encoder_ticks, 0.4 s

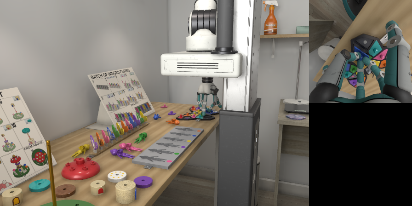R joints 78 44 135 2 1 -67, 124 -313 46, 0 -1 -100, 98 -22 0, 8, tips 0 -11 145, 92 -30 144, 7 10 145, -7 10 145, -98 -32 141. Torso joints 765. Base. Camera -257 1154 407, 42 -88 -21, -91 -42 -2
2939,2543,3589,2070,2056,1280,8,0,-11,145,92,-30,144,7,10,145,-7,10,145,-98,-32,141,765,0,0,2048

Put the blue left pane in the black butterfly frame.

2954,2573,3578,2028,2037,1313,0,0,2,136,89,-29,145,0,-1,137,1,-1,137,-100,-33,140,765,0,0,2048
